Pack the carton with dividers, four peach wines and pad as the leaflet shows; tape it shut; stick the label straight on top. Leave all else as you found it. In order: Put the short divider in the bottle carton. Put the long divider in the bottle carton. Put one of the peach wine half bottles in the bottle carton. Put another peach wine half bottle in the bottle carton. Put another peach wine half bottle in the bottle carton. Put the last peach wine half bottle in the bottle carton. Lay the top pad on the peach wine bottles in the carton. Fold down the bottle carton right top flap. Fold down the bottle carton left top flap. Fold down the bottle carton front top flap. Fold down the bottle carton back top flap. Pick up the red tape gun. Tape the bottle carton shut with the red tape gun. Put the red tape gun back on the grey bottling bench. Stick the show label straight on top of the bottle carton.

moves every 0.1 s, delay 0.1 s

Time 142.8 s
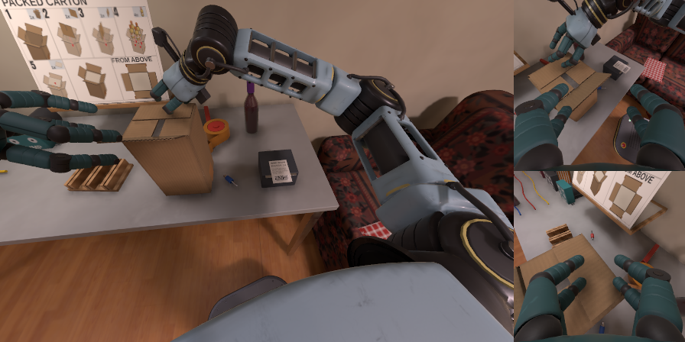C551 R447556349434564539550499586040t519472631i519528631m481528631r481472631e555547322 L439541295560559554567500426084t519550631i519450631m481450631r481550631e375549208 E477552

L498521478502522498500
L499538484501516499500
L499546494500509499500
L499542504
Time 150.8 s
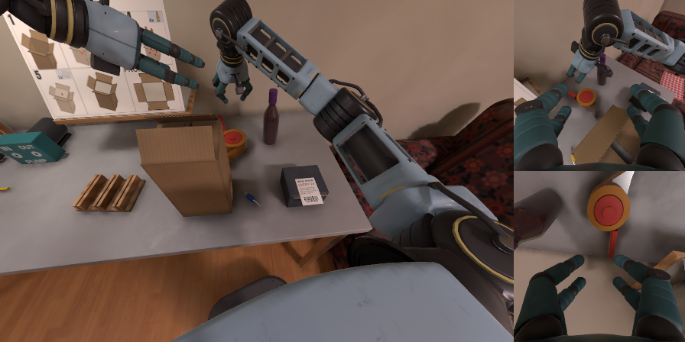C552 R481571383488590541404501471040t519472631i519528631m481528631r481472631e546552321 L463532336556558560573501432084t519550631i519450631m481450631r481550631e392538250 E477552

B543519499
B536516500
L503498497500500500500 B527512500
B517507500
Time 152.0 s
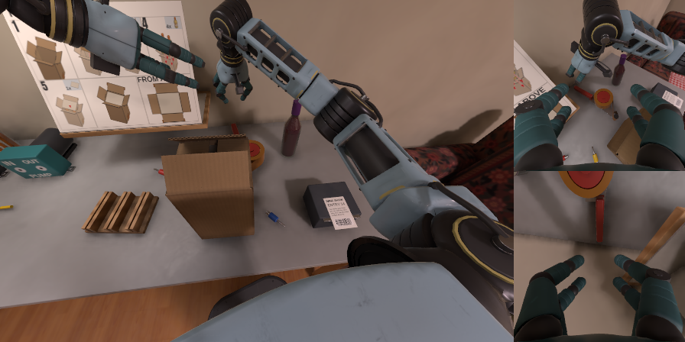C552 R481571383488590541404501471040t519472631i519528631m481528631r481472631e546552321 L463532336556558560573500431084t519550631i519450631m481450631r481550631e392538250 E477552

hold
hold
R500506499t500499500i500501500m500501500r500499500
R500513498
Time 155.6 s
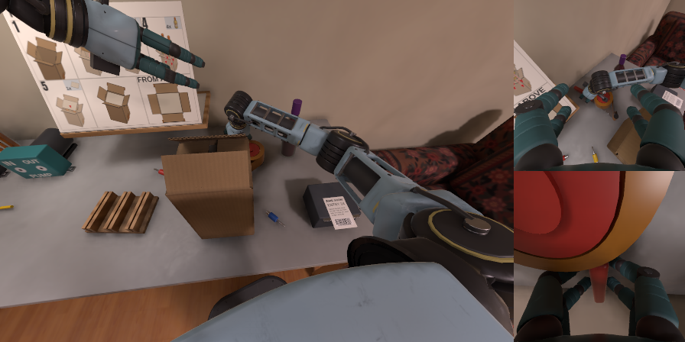C552 R481618382488591540404500472019t519482631i519517631m481517631r481482631e551574318 L463532336556558560573500432084t519550631i519450631m481450631r481550631e392538250 E477552

Rt500528486i500461474m500462476r500541474
R500498499t500526486r500539475
R500491499m500463476
R500481499t500525487i500461474
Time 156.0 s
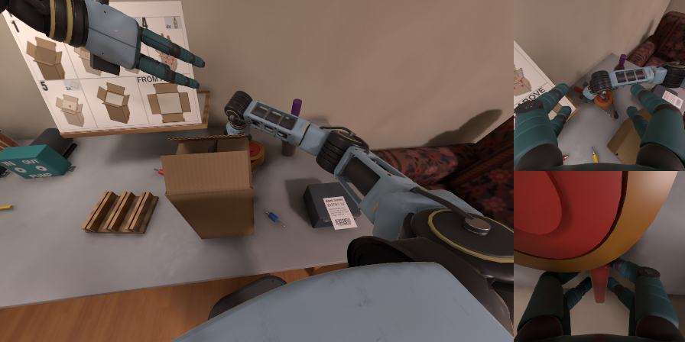C552 R481618382488591540404500472015t519484630i519516631m481516630r481484631e551574317 L463532336556558560573500432084t519550631i519450631m481450631r481550631e392538250 E477552

R501467499501499501500
R502457498501499503500
R506448496503496508500
R510445495506494514500
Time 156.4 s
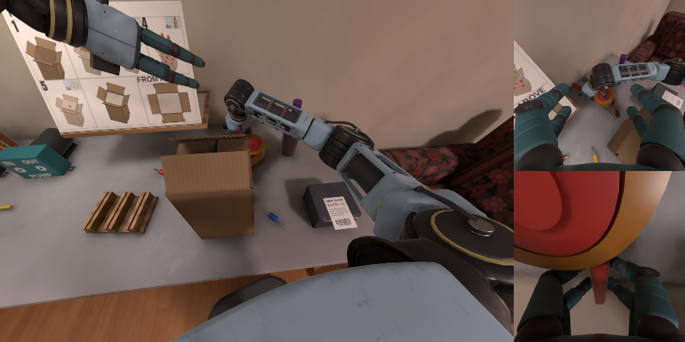C552 R481606381483589542405496470015t519484630i519516631m481516630r481484631e555571318 L463532336556558560573500431084t519550631i519450631m481450631r481550631e392538250 E477552

R514444494509491521500
R516446493511490525500
R517447492512488527500
R517448492512488528500
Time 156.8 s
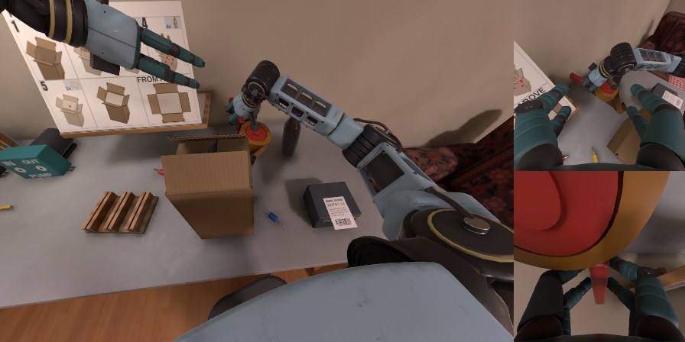C552 R485587380456574550413476458015t519484630i519515631m481516630r481484631e572571315 L463532336556558560573500431084t519550631i519450631m481450631r481550631e391538250 E477552

R517448492512488529500
R516448493512488529500
R516447494513487529500
R516446495513488528500
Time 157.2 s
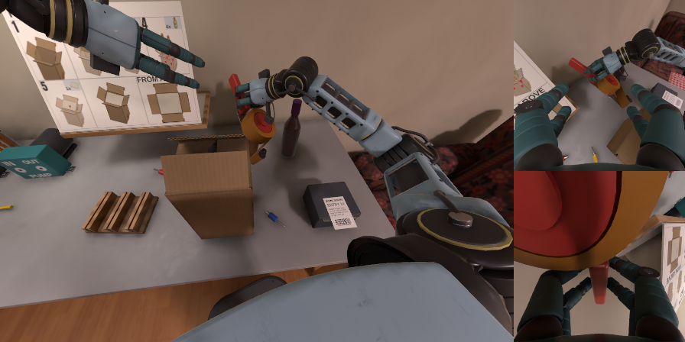C552 R490569377427546550432457441015t519484630i519515631m481516630r481484631e587572308 L463532336556558560573500431084t519550631i519450631m481450631r481550631e391538250 E477552

R518445497514488528500
R518443499515489528500
R520441504516491527500
R521440509516493526500
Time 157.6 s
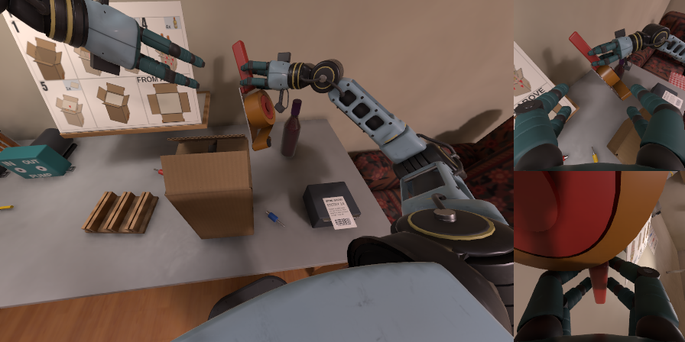C552 R495549377411511544457450425015t519484630i519515631m481516630r481484631e593574303 L463532336556558560573500431084t519550631i519450631m481450631r481550631e391538250 E477552

R522442518516495523500
R522445525514497521500
R518453529508496523500
R514462528502493526500
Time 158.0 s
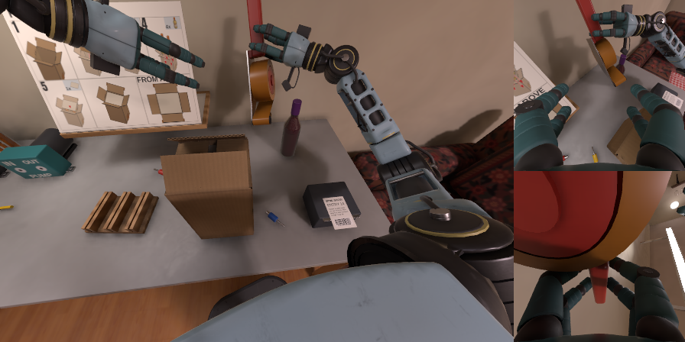C552 R503530385410479538474454415015t519484630i519515631m481516630r481484631e584581306 L463532336556558560573500432084t519550631i519450631m481450631r481550631e391538250 E477552

R512471522496494528500
R512475514493498527500
R517473503491510521500
R521470493491521513500
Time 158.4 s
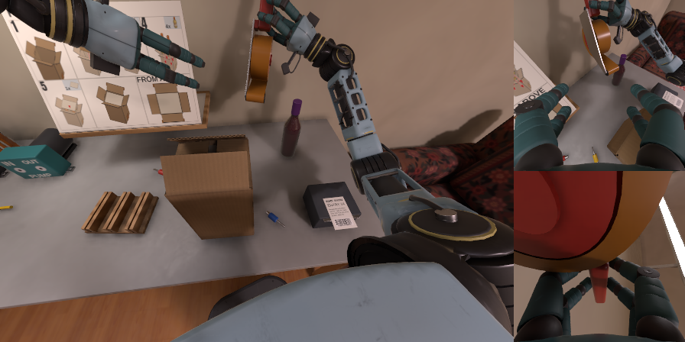C552 R508520392419455538492444417015t519484630i519515631m481516630r481484631e573585308 L463532336556558560573500432084t519550631i519450631m481450631r481550631e392538250 E477552

R520471486493524507500
R511473481497521503500
R505478481499516501500e566418485
R511481485498518500500e555411482
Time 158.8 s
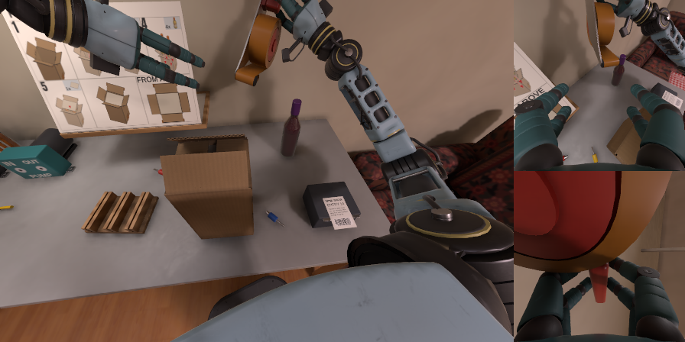C552 R512510387435453559476439425015t519484630i519515630m481516630r481484631e594570304 L463532336556558560573500431084t519550631i519450631m481450631r481550631e391538250 E477552

R523482488495524500500
R530481489493529498500
R528479487492532496500
R522478484492532495500
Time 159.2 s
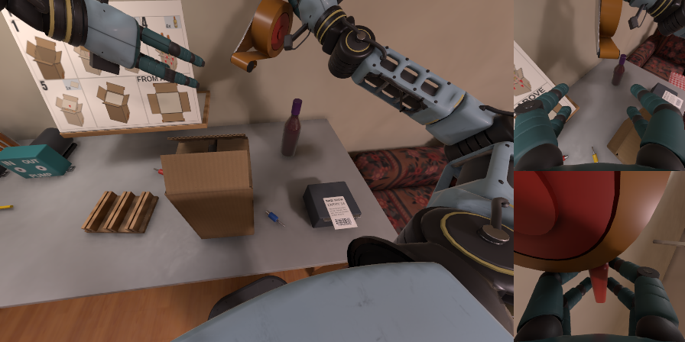C552 R522504384456457579454436439015t519484630i519515630m481516630r481484631e605550297 L463532336556558560573500431084t519550631i519450631m481450631r481550631e391538250 E477552

R518477482492531494500
R515477482493529494500
R512479484495523496500
R508483487497517497500
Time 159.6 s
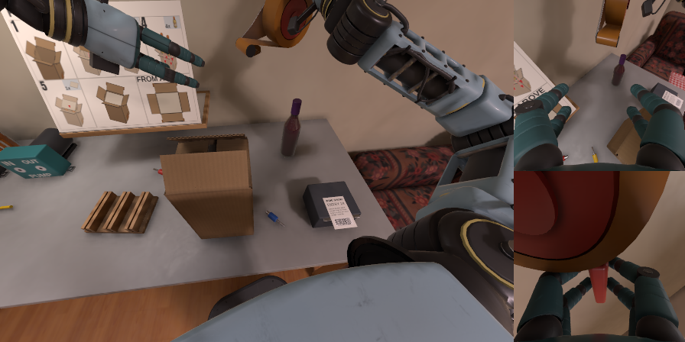C552 R529497379484466593433435465015t519484630i519515630m481516630r481484631e602546300 L463532336556558560573500432084t519550631i519450631m481450631r481550631e391538250 E477552

R504489492498510499500
hold
hold
hold
